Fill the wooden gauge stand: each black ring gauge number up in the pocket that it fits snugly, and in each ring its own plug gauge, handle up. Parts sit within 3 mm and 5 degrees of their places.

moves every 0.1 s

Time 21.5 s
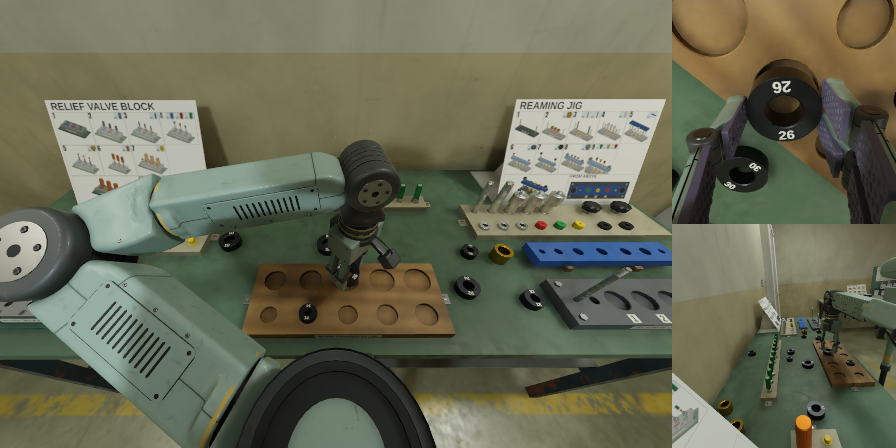C546 R506602316494600506431500427052e423551288 E500546

R499510500
R500507500500502500500
R500504500500508500500
R500503500500514500500
R500504500500518500500
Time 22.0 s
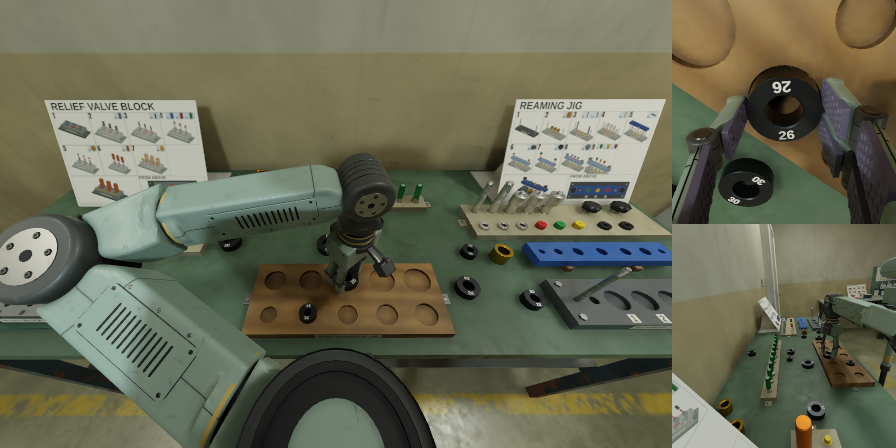C546 R505605316495600507424500435052e422555288 E500546

R500505499500518500500
R500503500500512501500
hold
R500500500
hold
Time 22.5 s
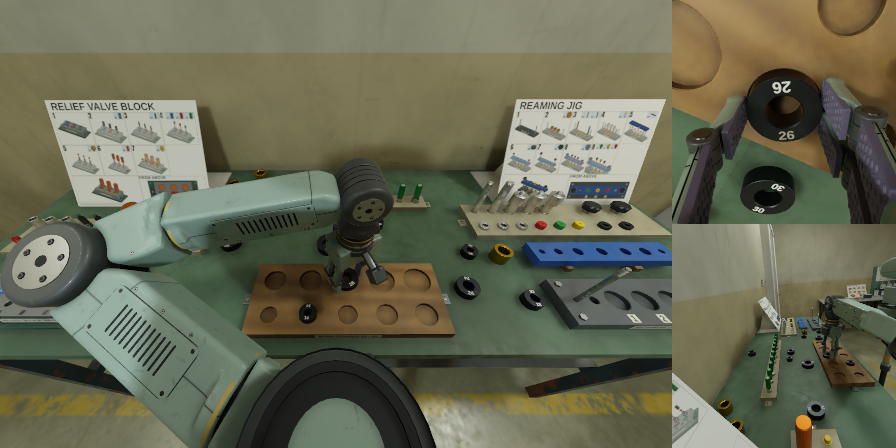C546 R505607316495600508414500449052e422558289 E500546

R500501500500500500510
hold
hold
hold
hold
hold
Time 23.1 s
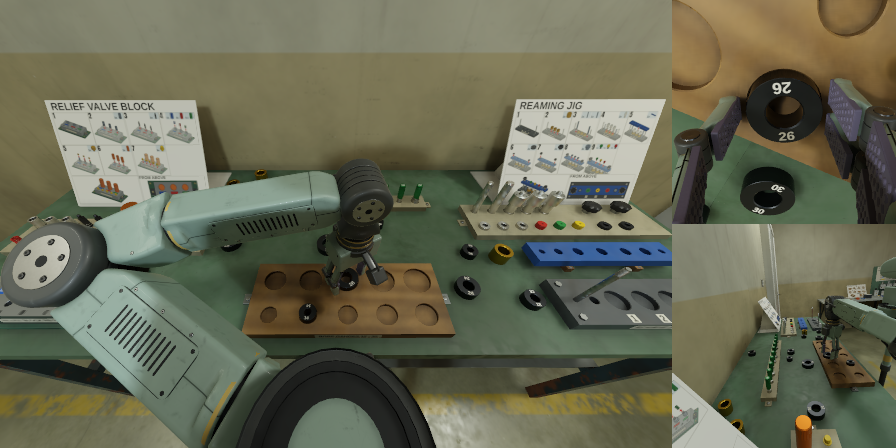C546 R505607316495600508414500449062e422558289 E500546

R500489500
R501479502e502484497
R503473514500502499503e507480501
R507476529499504500503
R510482543499505500503
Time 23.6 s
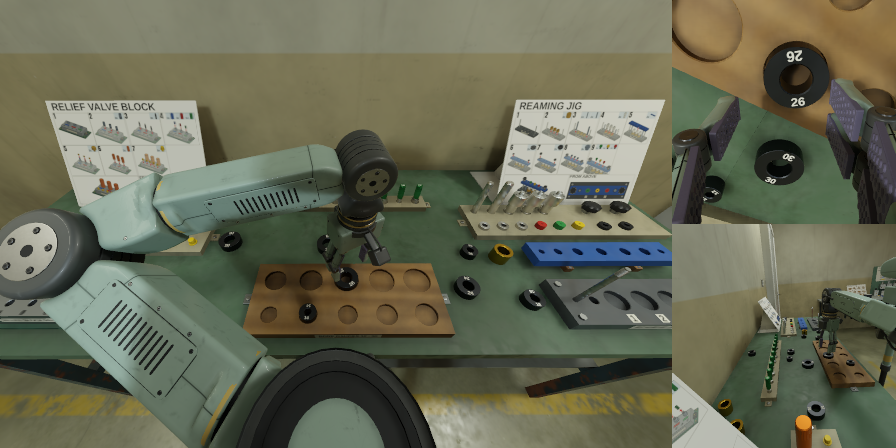C546 R507598322496600507413500451065e424552291 E500546

R512489551499506500500
R513493554499506500500
R513493555500506500500
R513493556500507500500
R512493554500508499500
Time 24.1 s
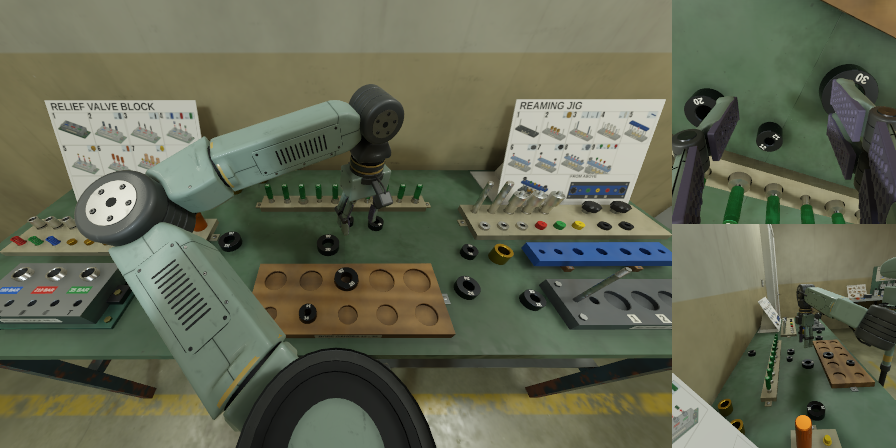C546 R513593348497600505408499461065e436551306 E500546

R513493556500508499500
R513494556500508500500
R513494555500508500500
R513494555500508500500
R513496556500508499500
